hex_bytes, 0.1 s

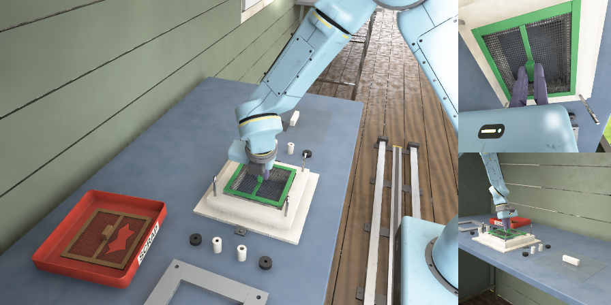R 83 519 637, 13 95 30, 92 -1 -39, 11. Base. Camera 585, 0 58 81, 100 0 0

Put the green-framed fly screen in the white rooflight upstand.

800800800800800800FFF800800800
